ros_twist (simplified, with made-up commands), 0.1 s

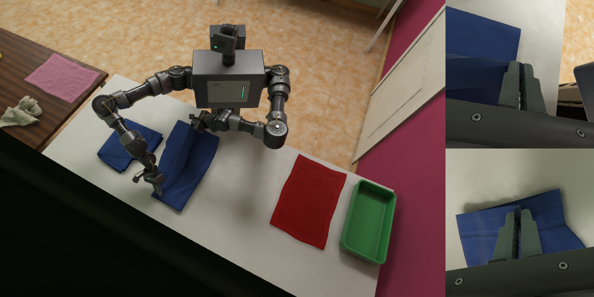R 594 -367 32, 59 17 -79, -41 -78 -47, 5. L 225 -187 142, -49 -54 -69, -86 45 26, 4. Base. Camera 973 -54 1272, -45 2 -89, 2 100 1

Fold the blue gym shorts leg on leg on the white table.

right_twist: {linear: {x: -0.009, y: 0.002, z: 0.006}, angular: {x: 0.00, y: 0.00, z: 0.00}}
right_gripper: {position: 0.016}
left_twist: {linear: {x: 0.000, y: 0.000, z: 0.000}, angular: {x: 0.00, y: 0.00, z: 0.00}}
left_gripper: {position: 0.000}
cmd_vel: {linear: {x: 0.000, y: 0.000}, angular: {z: 0.00}}
